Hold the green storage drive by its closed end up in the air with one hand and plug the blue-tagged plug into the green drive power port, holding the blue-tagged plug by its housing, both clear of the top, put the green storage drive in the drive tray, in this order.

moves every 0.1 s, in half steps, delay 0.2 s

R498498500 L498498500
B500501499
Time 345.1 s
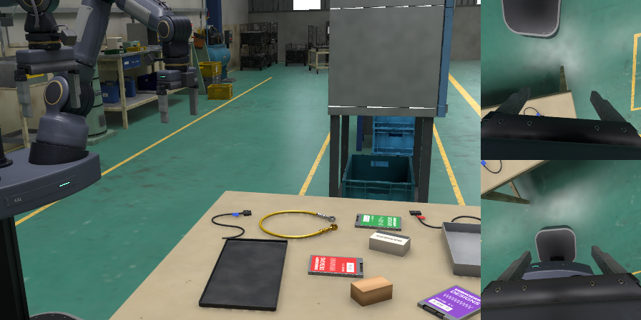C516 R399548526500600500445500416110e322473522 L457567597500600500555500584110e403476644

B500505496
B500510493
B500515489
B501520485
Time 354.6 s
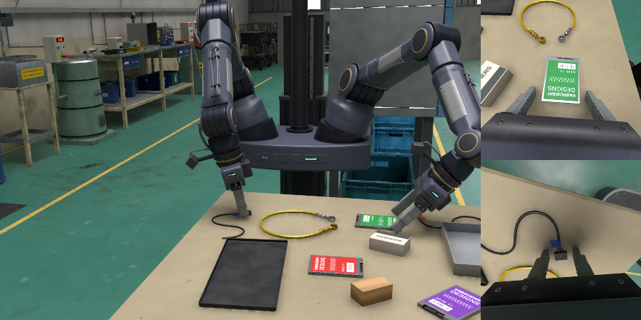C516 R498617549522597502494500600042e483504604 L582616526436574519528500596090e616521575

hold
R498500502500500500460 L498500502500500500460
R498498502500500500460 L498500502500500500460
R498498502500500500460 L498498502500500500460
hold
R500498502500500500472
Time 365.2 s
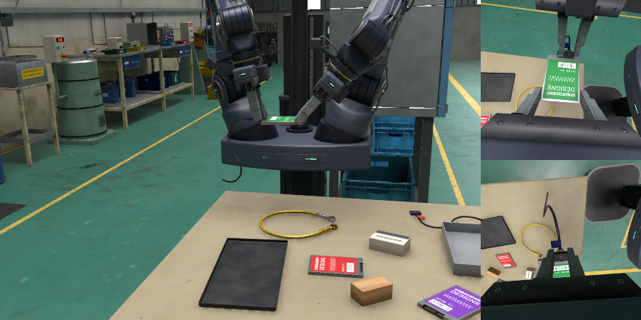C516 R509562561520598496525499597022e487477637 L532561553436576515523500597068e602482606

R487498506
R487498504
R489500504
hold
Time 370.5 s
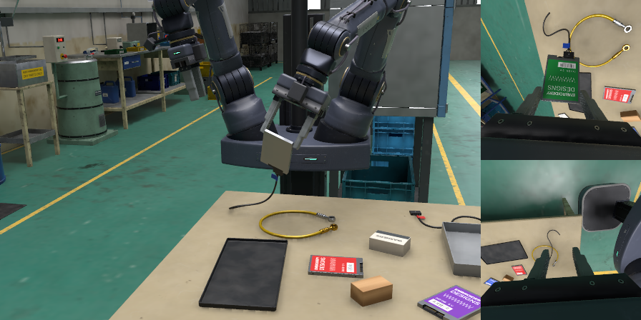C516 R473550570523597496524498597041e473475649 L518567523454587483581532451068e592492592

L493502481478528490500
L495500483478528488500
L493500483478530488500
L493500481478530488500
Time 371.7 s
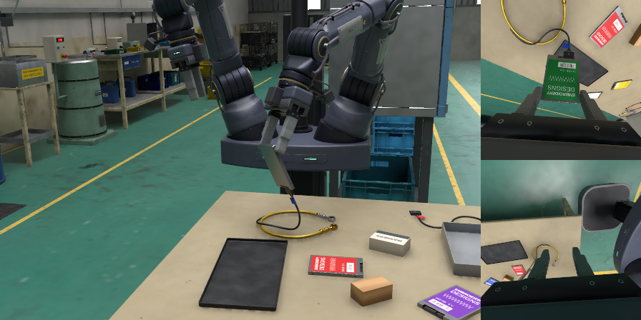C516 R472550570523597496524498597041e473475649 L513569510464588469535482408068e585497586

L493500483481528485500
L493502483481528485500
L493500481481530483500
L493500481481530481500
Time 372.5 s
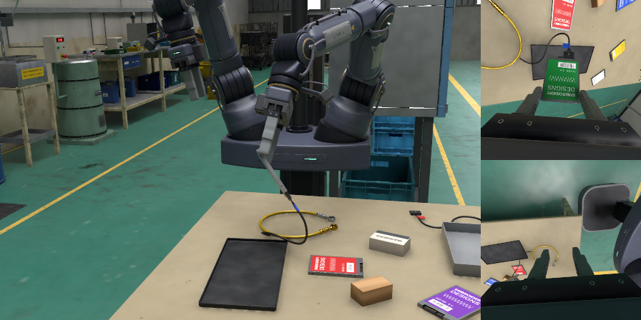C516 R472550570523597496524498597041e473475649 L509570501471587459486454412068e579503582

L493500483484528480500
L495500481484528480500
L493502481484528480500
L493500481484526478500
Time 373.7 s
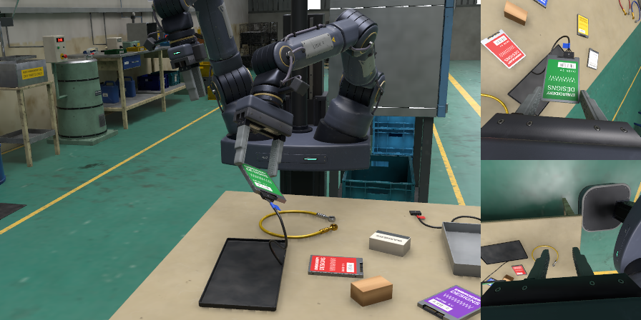C516 R472550570523597496524498597041e473475649 L504572488482581445420455461068e568513578

L495502483488526476500
L494506487487526474500
L494514491487526474500
L498532502488526476500
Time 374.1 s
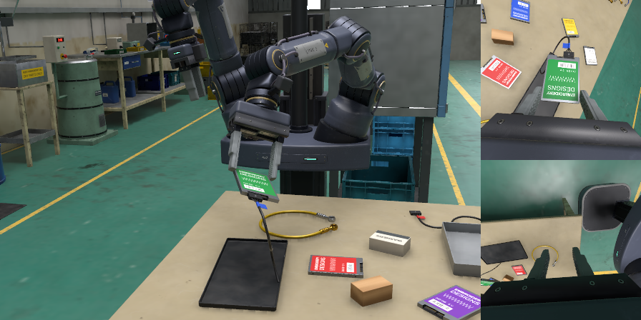C516 R472550570523597496524498597041e473475649 L503573483485579441407469482068e564517577

L503552516488524476500
L506572534490522477500
L506588548493518481500e498494502
L509592551493514483500
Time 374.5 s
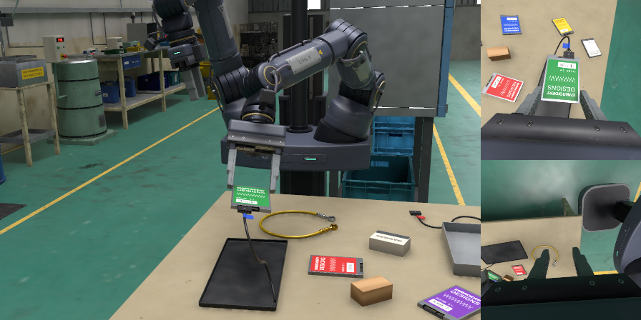C516 R472550570523597496524498597041e473475649 L502584486489576436401489504068e562518577

L510582547496512487500
L506560537496510490500
L506536523497506494500
L504516513
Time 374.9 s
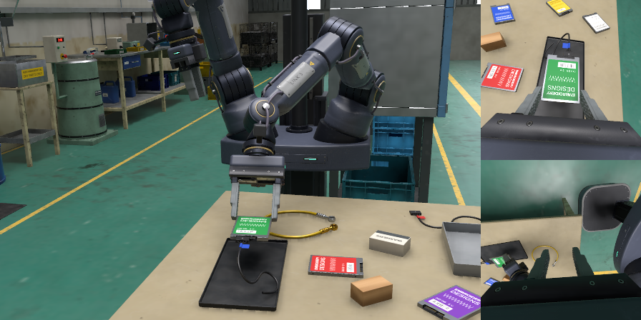C516 R472550571523597496524498597041e473475649 L503600494490575434401499513068e560517579

L503504506
hold
hold
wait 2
R504498501
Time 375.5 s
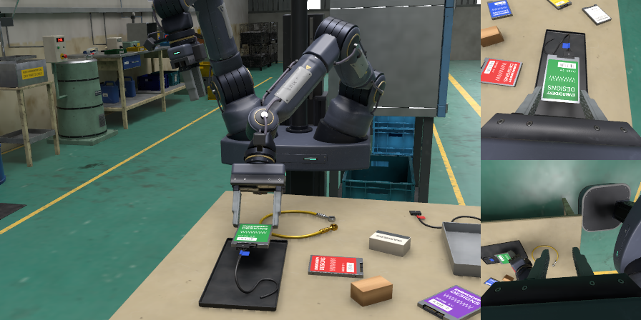C516 R472550570523597496524498597041e473475649 L504604496490574434401500515068e558517580

hold
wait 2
L500508500
L497520496
L497534492
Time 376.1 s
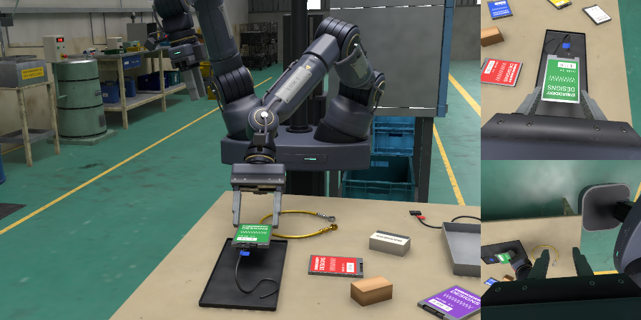C516 R473550570523597496524498597041e473475649 L504604496490574434401500515068e558517580

L497540492
L498538498
L498524500500500500500
L500514502
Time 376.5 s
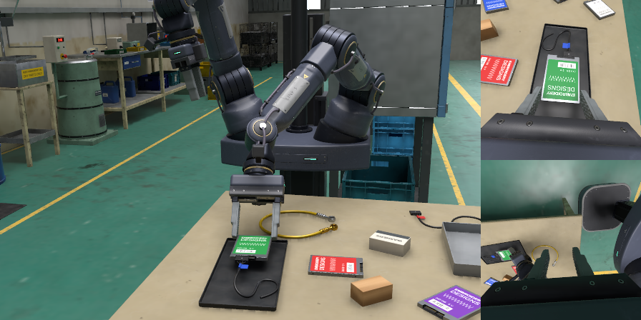C516 R473550570523597496524498597041e473475649 L503611495490574434401501515068e556522578

L502510502
hold
hold
L502498502
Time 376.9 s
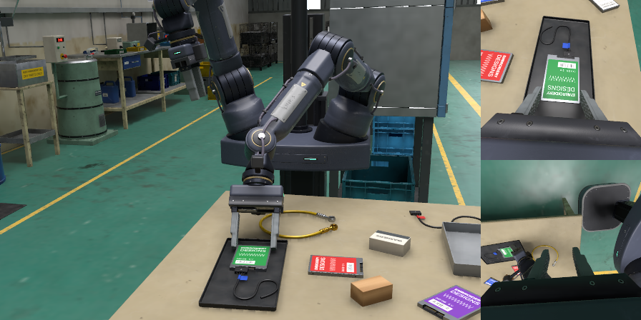C516 R473549570523597496524498597041e473475649 L503615495490574434401501515068e554525577

L502498502500500500515
hold
L502496502
hold
hold
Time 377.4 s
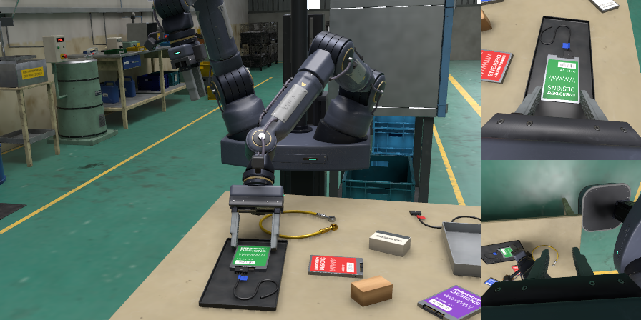C516 R473550570523597496524498597041e473475649 L503615495490574434401500515077e554525577

L500498502
L500496502
L500486502
L500472502
L503452504
L503432508
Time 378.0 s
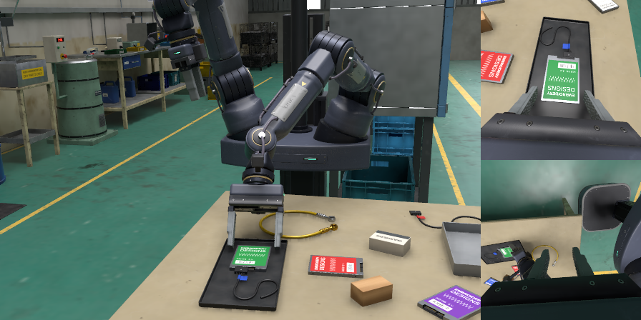C516 R473550570523597496524498597041e473475649 L503614495490574434401500515083e555524578

L502414510
L502408514
L502414514
L504422511
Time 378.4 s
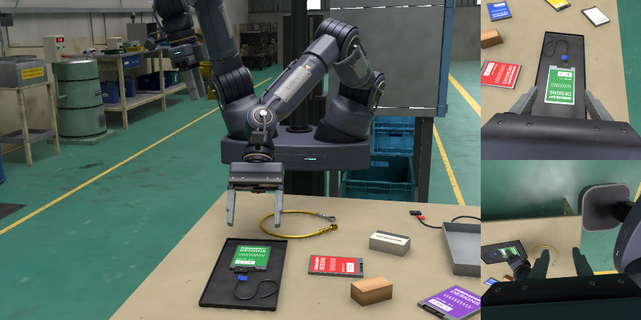C516 R473549570523597496524498597041e473475649 L503600496490574434401500515083e558516580

L502444510
L501466508
L501482504
hold
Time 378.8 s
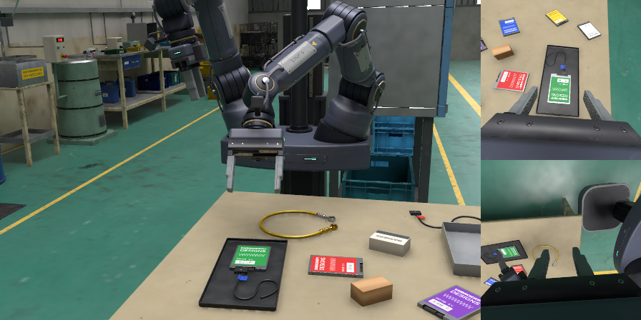C516 R473549570523597496524498597041e473475649 L503584498490574434401500515083e563507583

L502498502
hold
hold
hold
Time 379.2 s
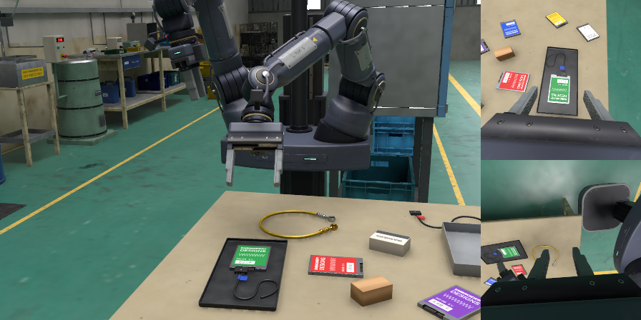C516 R473550570523597496524498597041e473475649 L503582498490575434401500515083e563507584

hold
hold
hold
hold
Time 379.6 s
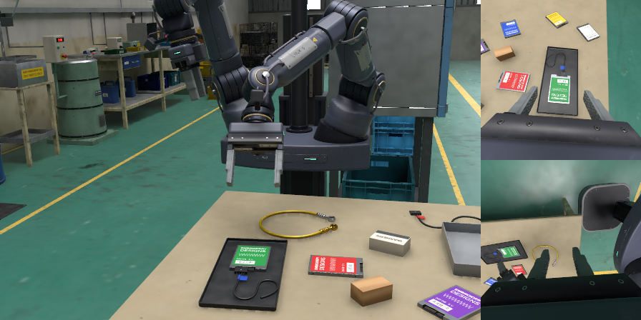C516 R473550570523597496524498597041e473475649 L503582498490574434401500515083e563506584

hold
hold
hold
hold
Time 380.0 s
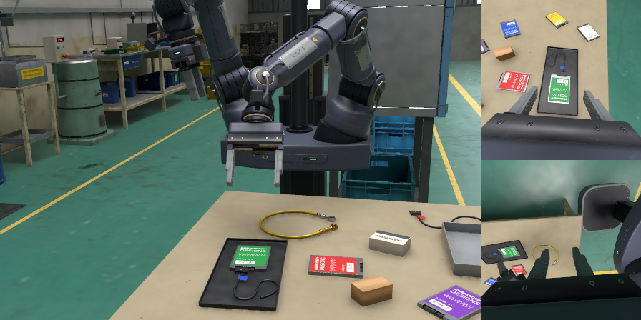C516 R473549570523597496524498597041e473475649 L503582498490574434401500515083e563506584

done
